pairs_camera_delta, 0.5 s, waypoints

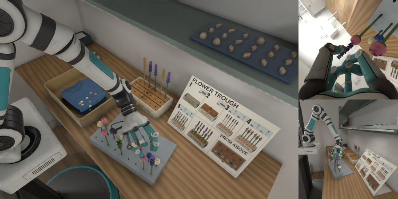R -9 189 659, 41 90 -11, 87 -36 33, 39, tips 0 -22 147, -11 3 116, 17 24 147, -18 24 147, 21 7 90. Base. Camera 847, 2 -65 -76

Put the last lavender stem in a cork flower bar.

position x=+16 y=+23 z=-22 grip=-1 thumb thumb_x=+0 thumb_y=+0 thumb_z=+0 index index_x=-2 index_y=+1 index_z=-4 middle middle_x=+0 middle_y=+0 middle_z=+0 ring ring_x=+0 ring_y=+0 ring_z=+0 little little_x=-1 little_y=+0 little_z=+3 | base forward=+0 left=+0 turn_left=+0.0
